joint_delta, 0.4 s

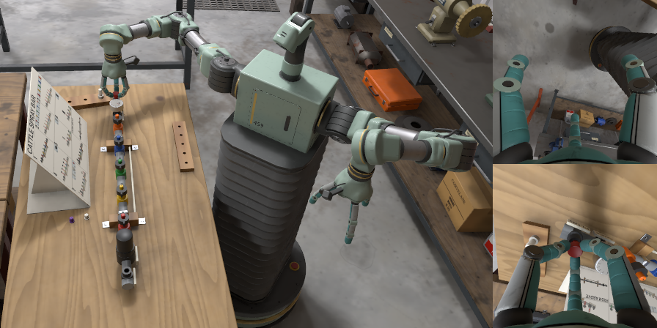R joints 96 128 -90 111 -131 118 89, 94 -634 989, 0 0 -100, 83 56 0, 19, tips 0 -17 147, 15 9 146, -16 10 146. L joints 142 58 -114 110 -103 126 -85, 380 326 1215, 0 0 -100, 0 -100 0, 142, tips 0 82 147, 71 -41 147, -71 -41 147. Torso joints 398. Base. Camera 1261 363 2154, -67 -24 -70, -46 88 13

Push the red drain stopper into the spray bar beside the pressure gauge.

R526502483500479512492485t500509496i488493494m512493494 L498501500502500498502500 T502 B500500500
